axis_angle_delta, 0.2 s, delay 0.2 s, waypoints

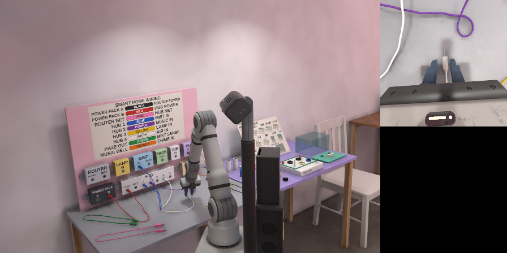R 338 -398 796, 24 -34 -91, -80 -60 1, 26. Base. Camera -231 1455 1691, 27 -93 -25, -96 -26 -6

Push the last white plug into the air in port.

position: 0.0 0.1 0.4; rotation: -0.85 -0.52 -0.12 4.3
base: 0.1 0.0 0.0
